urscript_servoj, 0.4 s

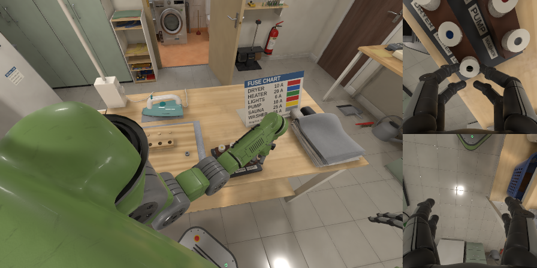R joints 29 -7 84 40 112 158 28, 468 -414 204, 0 1 -100, 58 81 1, 126, tips 18 -74 147, 18 74 147, -18 74 147, -18 -74 147. L joints -16 14 38 52 132 131 -13, 564 60 73, -1 0 -100, 95 32 -1, 31, tips 18 22 146, 18 -24 147, -18 -14 144, -18 15 145. Torso joints 823. Base. Head 37 53. Camera 93 43 776, 48 37 -80, 60 -80 0
servoj([0.5132, -0.1163, 1.4584, 0.6920, 1.9481, 2.7602, 0.4826]) # right
rq_move(0) # right
set_thumb([0.018, -0.074, 0.147]) # right
set_index([0.018, 0.074, 0.147]) # right
set_middle([-0.018, 0.074, 0.147]) # right
set_ring([-0.018, -0.074, 0.147]) # right
servoj([-0.2749, 0.2517, 0.6643, 0.9006, 2.3073, 2.2941, -0.2353]) # left
rq_move(193) # left
set_thumb([0.018, 0.022, 0.146]) # left
set_index([0.018, -0.024, 0.147]) # left
set_middle([-0.018, -0.014, 0.144]) # left
set_ring([-0.018, 0.015, 0.145]) # left
set_torso([0.823])
set_base([0.000, 0.000, 0.0000])
set_head([0.6481, 0.9199])

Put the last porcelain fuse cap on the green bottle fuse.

servoj([0.5123, -0.1161, 1.4585, 0.6920, 1.9477, 2.7604, 0.4832]) # right
servoj([-0.2815, 0.1728, 0.7737, 0.8601, 2.3150, 2.2787, -0.8249]) # left
rq_move(223) # left
set_thumb([0.018, 0.017, 0.145]) # left
set_index([0.018, -0.015, 0.145]) # left
set_middle([-0.018, -0.015, 0.145]) # left
set_base([0.000, 0.000, 0.0003])
set_head([0.6469, 0.9199])
